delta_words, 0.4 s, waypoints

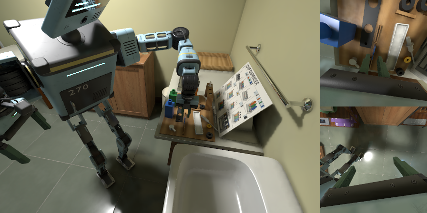R -374 360 275, 16 99 2, 8 1 -100, 110. L 135 577 614, 0 100 -1, 98 0 -20, 21. Base. Camera 657, -1 64 77, 100 1 0

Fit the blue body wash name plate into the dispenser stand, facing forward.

R right 0 L down 40 away 2 tipaway 0 open 1 B500500500
